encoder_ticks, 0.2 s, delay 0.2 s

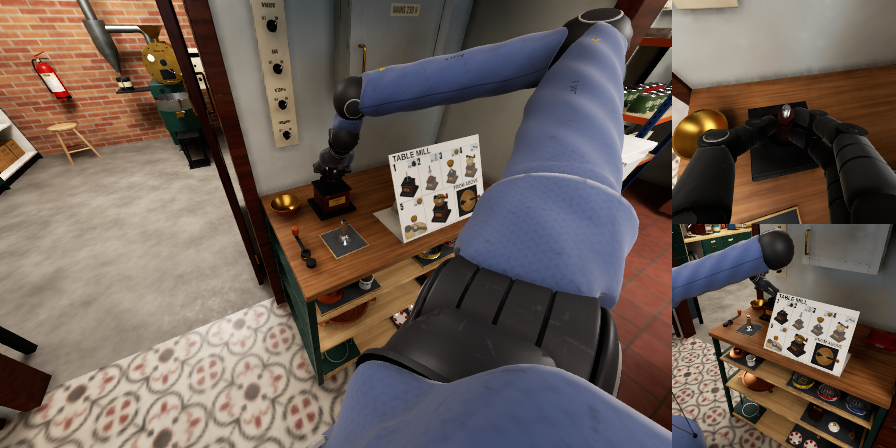R joints -14 110 13 129 -67 -29 -103, 670 -619 172, 58 -38 -72, -54 -84 0, 16, tips 0 -20 177, 15 19 178, -15 17 178. Torso joints 601. Base. Head -46 40. Camera 113 -69 576, 53 -55 -65, -72 -70 0
1891,3303,2199,3514,1283,1720,873,16,0,-20,177,15,19,178,-15,17,178,601,0,0,2048,1525,2502

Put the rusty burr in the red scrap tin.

1892,3303,2198,3514,1283,1720,873,1,0,-10,172,15,11,175,-15,11,175,601,0,0,2048,1525,2502
